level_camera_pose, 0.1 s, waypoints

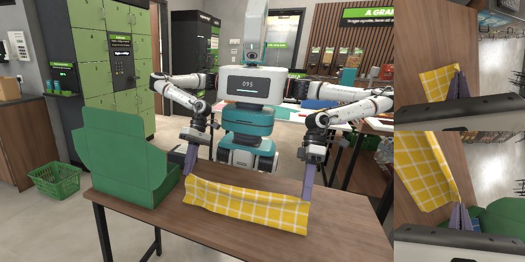R -27 447 703, -21 86 -47, -70 -46 -54, 2. L 367 448 570, -20 86 -47, -29 -51 -81, 2. Base. Camera 558, 1 36 93, 100 -2 0
R493612426479586453430454446002 L592612393480586453471449419002 B500500500

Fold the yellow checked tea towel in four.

R494614429479586453430454445002 L593614395480586454470450419001
